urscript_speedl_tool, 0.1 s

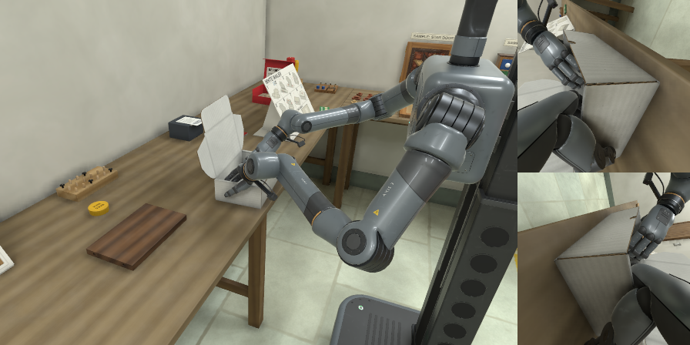R -7 590 1157, -59 77 23, -35 1 -94, 70, tips 16 3 123, 27 89 125, 6 90 124, -16 90 121. L -82 578 948, -70 71 12, -24 -7 -97, 19, tips 17 -31 122, 25 -68 124, 6 -65 124, -14 -64 120. Base. Camera 1395, 1 47 88, 100 -2 0

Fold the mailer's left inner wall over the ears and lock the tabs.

speedl(in_tool([0.000, 0.000, 0.000, 0.00, 0.00, 0.00]), a=5) # right
rq_move(70) # right
set_thumb([0.000, 0.000, 0.000]) # right
set_index([0.000, 0.000, 0.000]) # right
set_middle([0.000, 0.000, 0.000]) # right
set_ring([0.000, 0.000, 0.000]) # right
speedl(in_tool([0.000, 0.000, 0.000, 0.00, 0.00, 0.00]), a=5) # left
rq_move(255) # left
set_thumb([0.000, 0.000, 0.000]) # left
set_index([0.000, 0.000, 0.000]) # left
set_middle([0.000, 0.009, -0.003]) # left
set_ring([0.000, 0.000, 0.000]) # left
set_base([0.000, 0.000, 0.01])
